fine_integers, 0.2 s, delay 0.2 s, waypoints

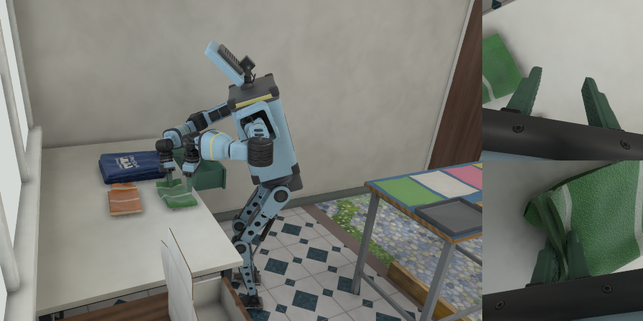R 448 144 821, -20 38 -90, -41 80 43, 12. L 307 442 982, 1 1 -100, 17 99 1, 49. Base. Camera 144 1921 1769, -3 -91 -40, -100 0 6
44754,14392,82132,6958,-28854,-6505,1182,30708,44207,98194,2610,31235,189,4938,0,0,0

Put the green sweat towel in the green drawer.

44645,14467,82344,6982,-28860,-6329,624,30828,44225,98185,2610,31237,187,4938,15,3,6
